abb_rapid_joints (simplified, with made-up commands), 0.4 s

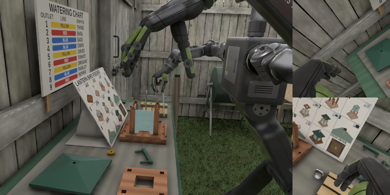R joints 108 87 -117 129 73 -47 48, 392 -279 980, -8 28 -96, 99 9 -6, 15, tips 15 32 124, 24 62 125, 6 62 125, -10 41 66, -21 39 60. L joints 50 90 -11 90 90 -92 0, 388 543 1209, 0 0 -100, -100 0 0, 96, tips 15 12 123, 21 -106 124, 4 -106 125, -13 -107 122, -28 -104 102. Torso joints 450. Base. Camera 382 971 1271, 7 -96 -26, -100 -8 4
T_ROB_R: MoveAbsJ [107.6,87.0,-116.8,128.7,73.1,-47.0,48.0], v10, fine, tool0;
T_ROB_R: g_MoveTo 14.6;
T_ROB_R: Set_thumb [14.6,32.3,124.0];
T_ROB_R: Set_index [24.0,62.0,125.3];
T_ROB_R: Set_middle [6.4,61.8,125.1];
T_ROB_R: Set_ring [-9.7,40.5,65.7];
T_ROB_R: Set_little [-21.4,39.2,59.6];
T_ROB_L: MoveAbsJ [50.1,90.0,-11.1,89.7,90.1,-92.0,-0.3], v10, fine, tool0;
T_ROB_L: g_MoveTo 96.0;
T_ROB_L: Set_thumb [15.0,12.0,123.1];
T_ROB_L: Set_index [21.1,-105.6,124.2];
T_ROB_L: Set_middle [4.0,-106.2,125.3];
T_ROB_L: Set_ring [-12.6,-106.9,121.5];
T_ROB_L: Set_little [-28.1,-104.4,102.2];
Set_torso [450.5];
Set_base [0.0,0.0,0.0];

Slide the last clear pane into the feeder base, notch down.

T_ROB_R: MoveAbsJ [107.1,94.6,-115.9,132.2,71.0,-50.1,49.2], v100, fine, tool0;
T_ROB_R: g_MoveTo 14.5;
T_ROB_R: Set_thumb [14.6,31.8,124.0];
T_ROB_R: Set_index [24.0,61.9,124.7];
T_ROB_R: Set_ring [-9.8,40.5,65.5];
T_ROB_R: Set_little [-20.8,39.2,59.0];
T_ROB_L: MoveAbsJ [50.1,89.9,-11.1,89.7,89.9,-92.1,-0.3], v10, fine, tool0;
Set_base [0.0,-0.2,0.0];
